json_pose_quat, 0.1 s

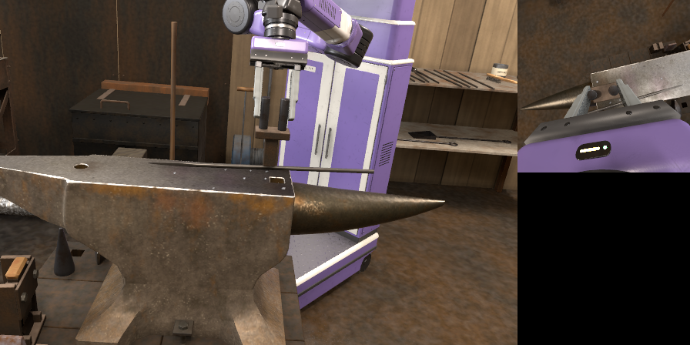R 707 493 484, 31 30 -90, 70 -71 0, 56. Camera 1384 1080 713, -69 -62 -37, -69 72 8
{"arm": {"position": [0.707, 0.493, 0.484], "rotation": [0.084, -0.902, -0.371, -0.207], "gripper": 0.056}}

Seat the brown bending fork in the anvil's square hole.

{"arm": {"position": [0.697, 0.509, 0.472], "rotation": [0.086, -0.901, -0.371, -0.207], "gripper": 0.046}}
